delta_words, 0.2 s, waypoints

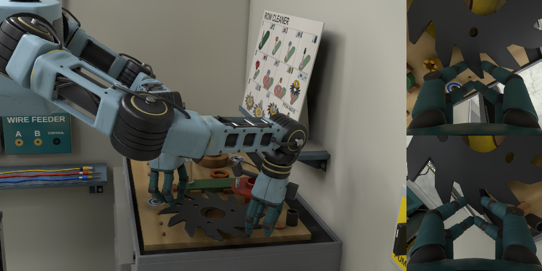R 140 504 962, -15 99 7, 40 0 92, 19, tips 19 -18 130, 19 17 131, -19 5 126, -19 -5 126. L -62 495 1076, 6 100 -3, -40 0 -92, 19, tips 20 17 130, 19 -18 131, -19 -5 126, -19 5 126. Base. Camera 563, 1 30 95, 100 -4 0

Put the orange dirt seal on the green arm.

R right 7 down 9 away 8 cw 1 close 15t500524488i499464478m500481487r500519488 L right 5 down 11 away 8 tipaway 0 close 15t499478490i502536478m500520488r500480488 B500500500
